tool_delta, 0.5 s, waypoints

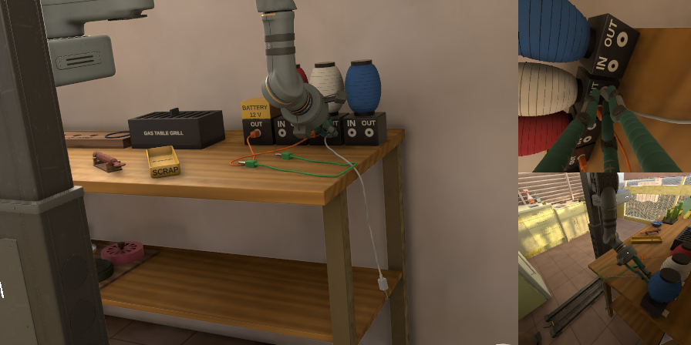R 151 298 1570, 39 50 78, 66 44 -61, 19. Base. Camera 1127, -2 24 97, 99 10 0

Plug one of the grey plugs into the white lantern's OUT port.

R500501499500500501514 B500500500
